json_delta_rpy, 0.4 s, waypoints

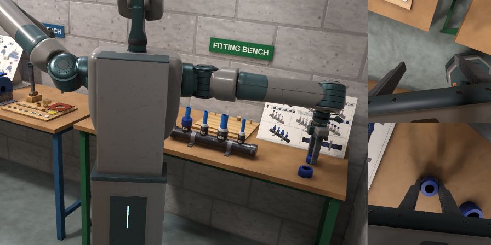R 259 -788 18, 0 0 -100, -100 7 0, 44. L 569 447 179, 0 0 -100, 0 -100 0, 128. Base. Camera -1213 -61 717, 93 -9 -35, -6 -99 8

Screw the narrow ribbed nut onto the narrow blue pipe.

{"right": {"position": {"x": 0.9, "y": 0.2, "z": 9.6}, "rotation": {"roll": 0.1, "pitch": 0.1, "yaw": 0.3}, "grip": 0.27}, "left": {"position": {"x": 0.1, "y": -0.2, "z": 0.0}}}
